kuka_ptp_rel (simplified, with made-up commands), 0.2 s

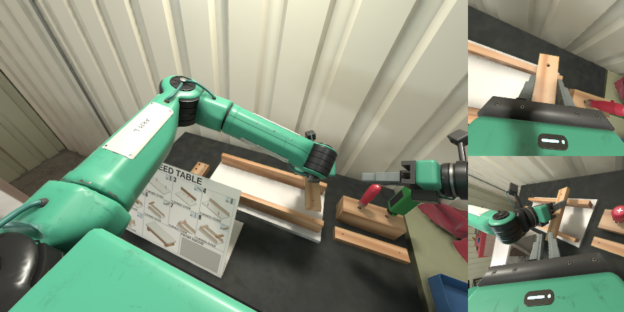R joints 93 67 -90 124 -75 42 32, 524 -161 311, 28 72 -63, 44 -68 -58, 10. L joints 94 13 -108 100 -129 70 111, 635 -51 169, 60 -8 -79, 12 -97 20, 43. Torso joints 707. Base. Head 23 44. Camera 132 30 662, 66 29 -69, 39 -92 0

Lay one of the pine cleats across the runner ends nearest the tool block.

R: PTP_REL {A1 -1.73, A2 1.35, A3 -2.19, A4 0.33, A5 -2.23, A6 -1.93, A7 -9.45}
R: GRIP(7.2)
L: PTP_REL {A1 -0.48, A2 -3.06, A3 -3.63, A4 -2.02, A5 -4.00, A6 0.93, A7 -2.37}
L: GRIP(33.0)
SET_torso({t1 -0.9})
